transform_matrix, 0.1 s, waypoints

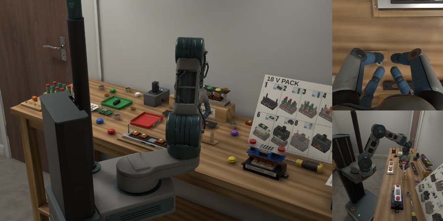R 456 308 85, -1 0 -100, 28 96 0, 28, tips 0 -25 156, 23 0 156, 0 23 156, -22 0 156. Base. Camera -407 -1153 875, 41 82 -40, 90 -45 0
matrix: -0.961 0.277 -0.006 0.456 0.277 0.961 -0.003 0.308 0.005 -0.005 -1.000 0.085; gripper: 0.028; thumb: 0.000 -0.025 0.156; index: 0.023 0.000 0.156; middle: 0.000 0.023 0.156; ring: -0.022 0.000 0.156
base: 0.000 0.000 0.000

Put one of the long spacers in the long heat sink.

matrix: -0.958 0.287 0.000 0.480 0.287 0.958 -0.003 0.294 0.000 -0.003 -1.000 0.085; gripper: 0.027; thumb: 0.000 -0.026 0.157; index: 0.023 0.000 0.157; middle: 0.000 0.023 0.157; ring: -0.024 0.000 0.156
